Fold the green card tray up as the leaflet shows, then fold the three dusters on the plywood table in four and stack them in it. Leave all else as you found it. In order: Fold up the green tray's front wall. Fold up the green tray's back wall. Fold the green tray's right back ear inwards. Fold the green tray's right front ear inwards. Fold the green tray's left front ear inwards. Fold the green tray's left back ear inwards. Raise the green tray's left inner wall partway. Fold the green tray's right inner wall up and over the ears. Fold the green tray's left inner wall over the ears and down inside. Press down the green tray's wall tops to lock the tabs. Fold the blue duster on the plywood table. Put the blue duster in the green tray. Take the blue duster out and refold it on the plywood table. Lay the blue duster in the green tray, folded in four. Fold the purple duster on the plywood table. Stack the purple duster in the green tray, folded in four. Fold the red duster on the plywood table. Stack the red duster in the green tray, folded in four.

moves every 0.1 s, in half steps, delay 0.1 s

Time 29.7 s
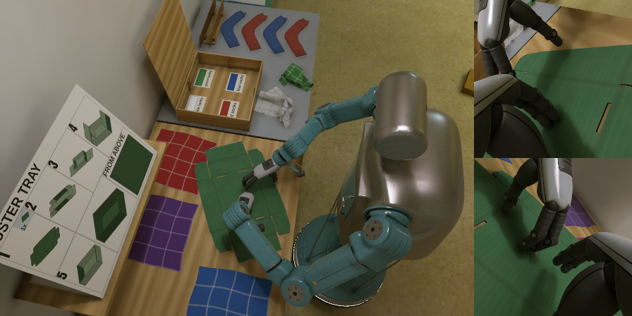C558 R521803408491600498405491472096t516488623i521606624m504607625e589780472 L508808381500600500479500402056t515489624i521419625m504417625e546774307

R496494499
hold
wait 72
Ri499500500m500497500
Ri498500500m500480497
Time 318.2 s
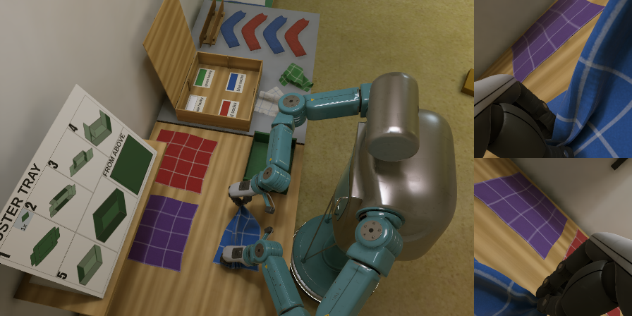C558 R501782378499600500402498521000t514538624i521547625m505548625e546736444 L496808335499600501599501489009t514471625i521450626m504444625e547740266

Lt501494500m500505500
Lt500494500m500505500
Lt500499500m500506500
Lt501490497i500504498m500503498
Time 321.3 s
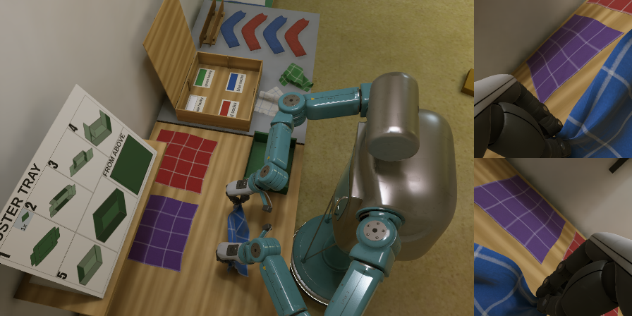C558 R499779378499600500402499521000t514538624i521547625m505548625e546735443 L492789332499600501599501484000t514465625i521452625m503452625e550731263

R493496499 L484466490500504500500
R496496499e497486503 L484464490
R496496499500498500500e496480501 L482464490500504500500
R494498500e496482501 L480468489
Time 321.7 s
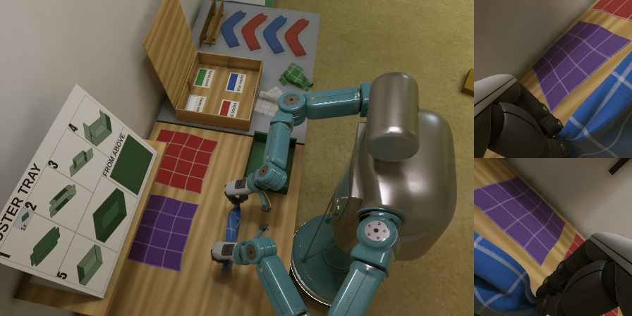C558 R498778378499600500402499520000t514538624i521547625m505548625e545733443 L489782330499600500598501482000t514465625i521452625m503452625e550728262

R494498500e499488501 L487480493500502500500
hold
hold
hold
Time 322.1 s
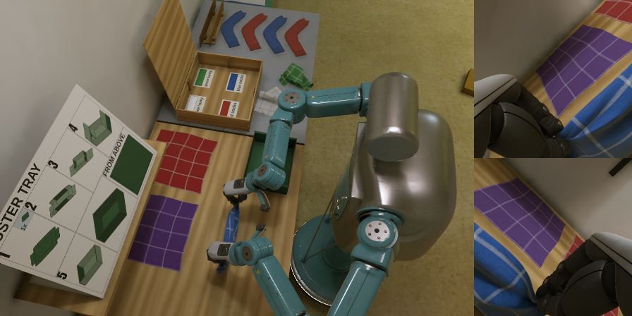C558 R497778378499600500402499520000t514538624i521547625m505548625e545730443 L487778329499600500598501480000t514465625i521452625m503452625e551727261

hold
hold
hold
hold
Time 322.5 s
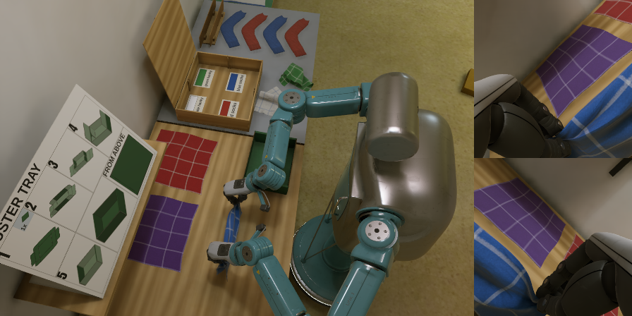C558 R497778378499600500402499520000t514538624i521547625m505548625e545731443 L487778329499600500598501480000t514465625i521452625m503452625e551727261

hold
hold
hold
hold
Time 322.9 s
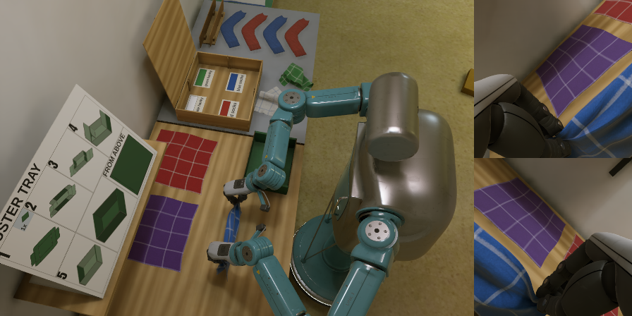C558 R497778378499600500402499520000t514538624i521547625m505548625e545731443 L487778329499600500598501480000t514465625i521452625m503452625e551727261

hold
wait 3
R490492513500502500500 L489492511
R480484523 L476484521500502500500
R475482528500502500500 L470482527
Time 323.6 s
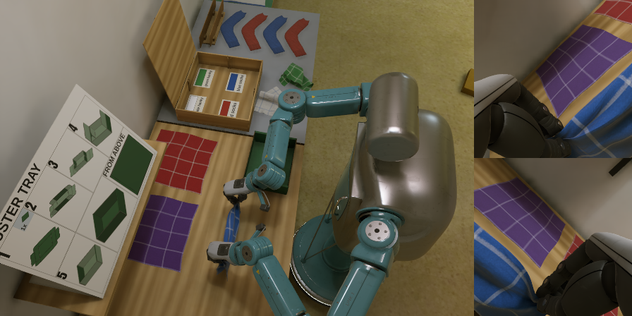C558 R497778378499600500402499520000t514538624i521547625m505548625e545730444 L487778329499600500598501480000t514465625i521452625m503452625e550727262

R473484527500502500500 L472484526500502500500
R473486527500504500500 L472488526
R472490526 L470490524499502501500
R472494526 L469494526
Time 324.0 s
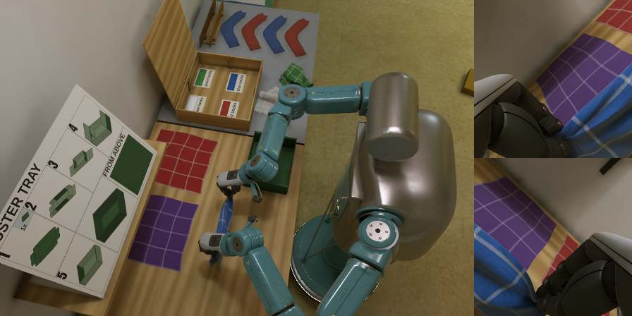C558 R491774385499600500402499522000t514538624i521547625m505548625e545728447 L480774335499600500598501479000t514465625i521452625m503452625e543729267

R470496524500502503500 L469494526501504501500
R468500524 L468498524501504504500
R465504527500502506500 L466502523
R465508527501502507500 L462506524500502506500e477500523
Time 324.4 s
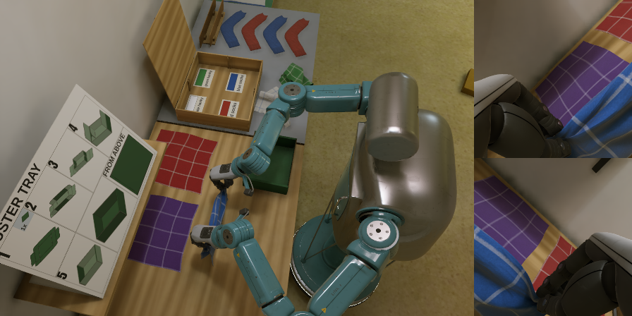C558 R484773390498600500403498523000t514538624i521547625m505548625e545728449 L473773341498600501597502476000t514465625i521452625m503452625e537730272

R466510523503502508500 L462508524501502507500e479504524
R476512516503502508500 L470510518503502508500
R492514509501502507500 L482514513503502508500
R503516503501502507500 L494514506503500508500
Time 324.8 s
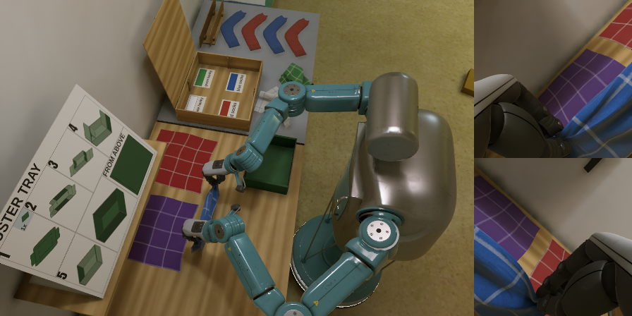C558 R477775395492600502403492524000t514538624i521547625m505548625e545729450 L466775345493600501597507475000t514465625i521452625m503452625e533732277

R511518500501500507500e501504510 L506516500501500507500
R520520497501500507500 L516520496501500507500
R524522496 L523522494503500506500
R531526494501500504500 L528524494503500506500
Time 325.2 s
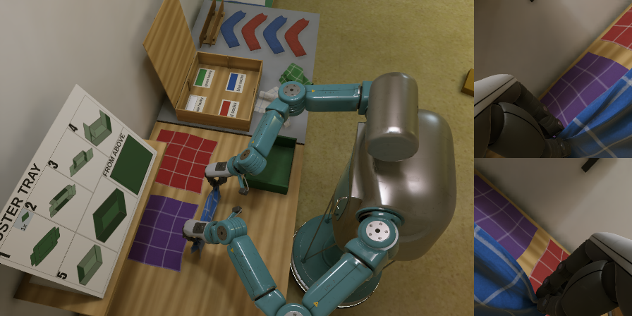C558 R479778395488599503404488525000t513538624i521547625m505548625e545731452 L465777346489599503596512475000t514465625i521452625m503452625e535734276

R533528493503500506500 L533526493500500506500
R537528491503500506500 L537528491500500506500
R538530490501500504500 L538530490503500506500
R540528491500500506500 L540532491503500506500
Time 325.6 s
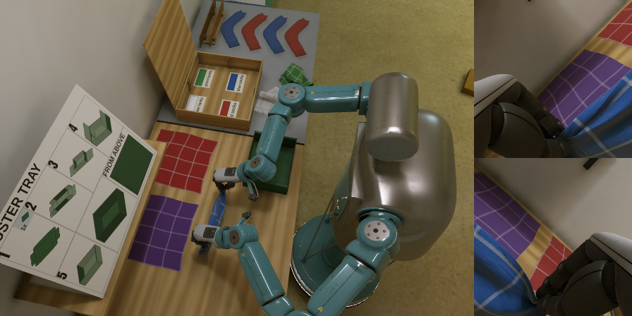C558 R485784394484599504405483525000t513538624i521547625m505548625e546735453 L472783345484599504596516475000t514465625i521452625m503452625e539736272

R540530491500500506500 L541532490501500504500
R540528491503500506500 L540530489501500504500
R538530490503500506500e503514494 L538528490501500507500
R535528490503500506500 L537528491501500507500
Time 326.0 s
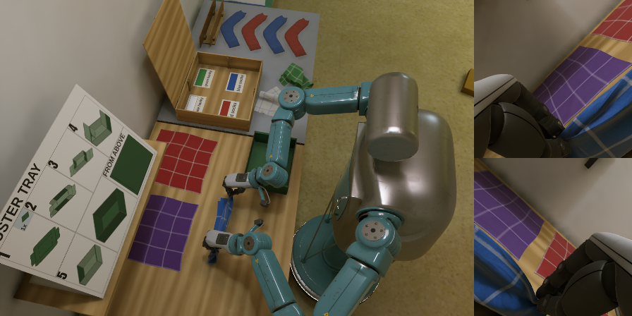C558 R494790392479598505405479524000t513538624i521547625m505548625e547740453 L481790342480598505595521476000t514465624i521452625m503452625e545737267

R533526493501500504500 L534528491501500504500
R531526491500500506500 L533528490501500504500
R530528493501500507500 L533528493501500507500
R531528491503500506500 L531528491501500507500
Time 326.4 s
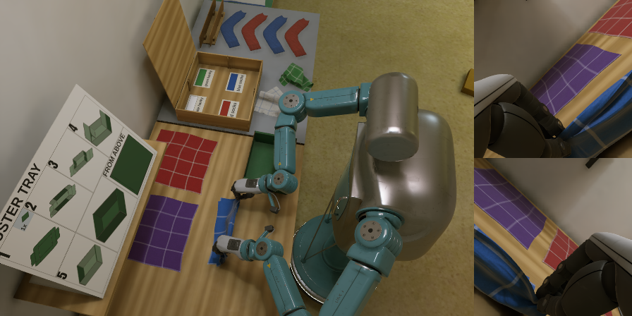C558 R500795390476597506406475524000t513538624i521547625m505548625e548743452 L487795340476597506594525476000t514464624i521452625m503452625e549739264

R531528491503500506500e511530491 L531528491501500507500
R531526491501500507500e517542494 L531528491501500507500
R533524493501500507500e520548494 L533526493
R533522493503500506500e523548494 L533522493501500504500
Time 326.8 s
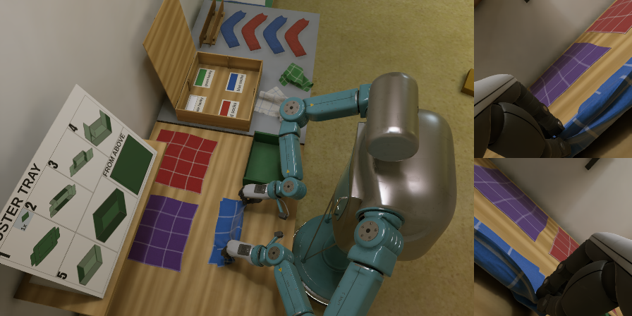C558 R507802388470595507408469524000t513538624i521547625m505548625e551750450 L494801339470595508592531476000t514464624i521452625m503452625e553740262

R533518493501500504500e524546493 L534518491501500507500
R535514490e525542494 L535514490
R534510491e523538494 L534510491
R521506496e516524496 L523506494
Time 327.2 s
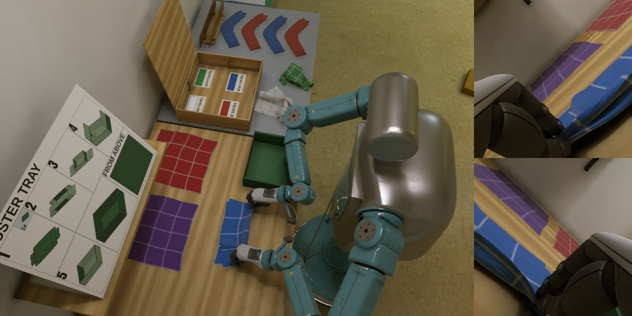C558 R515805386467594508409466523000t513538624i521547625m505548625e556760449 L502805337467594508591534477000t514464624i521452625m503452625e557741261

hold
hold
hold
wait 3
R500502500
